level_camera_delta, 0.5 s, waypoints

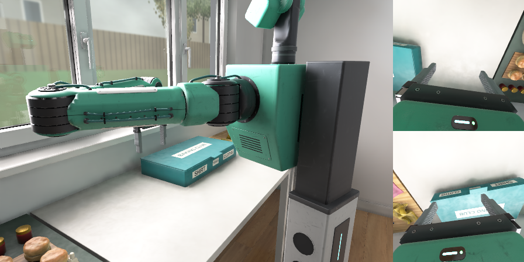R 226 287 1357, -13 99 9, -57 0 -82, 110. L -163 282 923, 0 100 0, -58 0 -82, 110. Base. Camera 543, 0 24 97, 100 0 0

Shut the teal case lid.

done
